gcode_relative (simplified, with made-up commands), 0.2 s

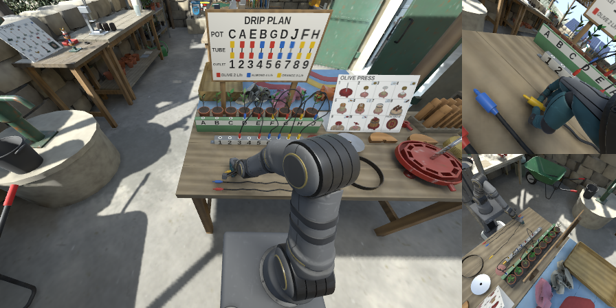R 444 167 849, 0 19 -98, 99 16 3, 2, tips 14 28 90, 15 48 92, 6 37 57. Base. Head 1 50. Camera 17 161 1491, 64 1 -77, 2 -100 0

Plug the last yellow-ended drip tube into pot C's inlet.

G91 G1 X10.6 Y1.1 Z29.3 A-3.8 B-5.8 C4.4 S0.0
